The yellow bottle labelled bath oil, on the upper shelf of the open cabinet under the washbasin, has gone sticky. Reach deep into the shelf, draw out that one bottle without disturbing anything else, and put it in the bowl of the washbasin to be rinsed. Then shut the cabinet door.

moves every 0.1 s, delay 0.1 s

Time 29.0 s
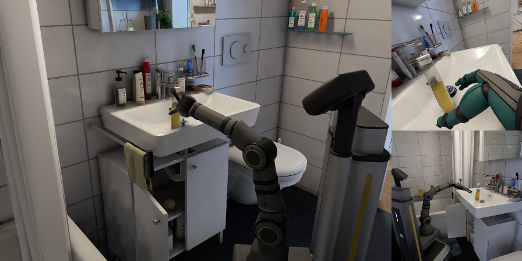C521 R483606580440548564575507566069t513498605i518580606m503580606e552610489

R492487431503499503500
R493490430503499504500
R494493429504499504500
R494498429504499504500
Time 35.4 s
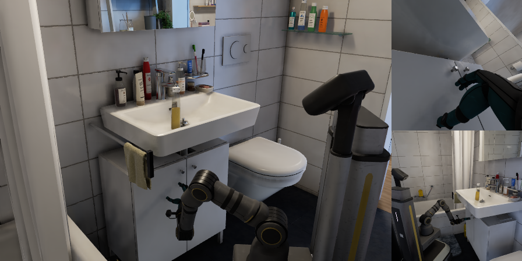C521 R478698575438501579566446552069t513498605i518580606m503580606e508645498

R521495469
R521495469
R519496472
R515496479
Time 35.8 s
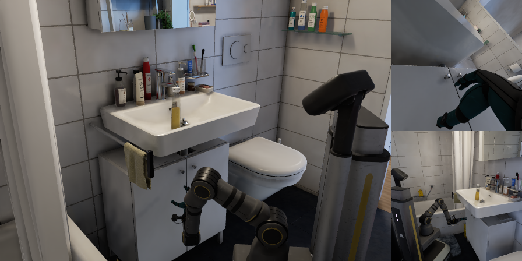C521 R485697565438501579566446552069t513498605i518580606m503580606e510640494

R510498485
R506499492
hold
hold
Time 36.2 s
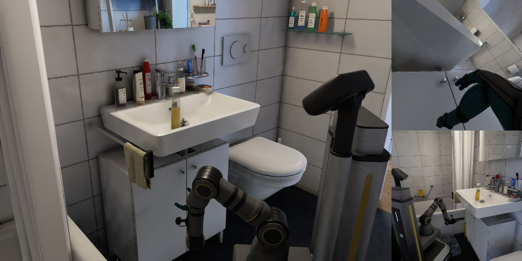C521 R488696560438501579566446552069t513498605i518580606m503580606e511638492

hold
hold
hold
hold
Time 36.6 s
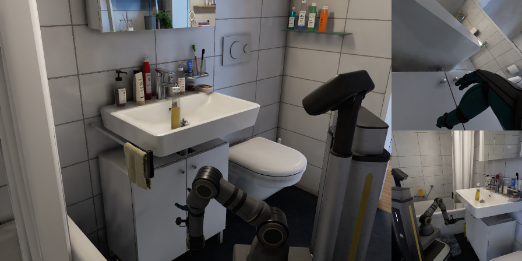C521 R488696560438500579566446552069t513498605i518580606m503580606e511638491

hold
hold
hold
hold
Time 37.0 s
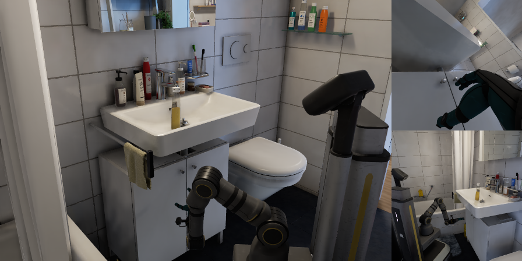C521 R488696560438500579566446552069t513498605i518580606m503580606e511638491

done
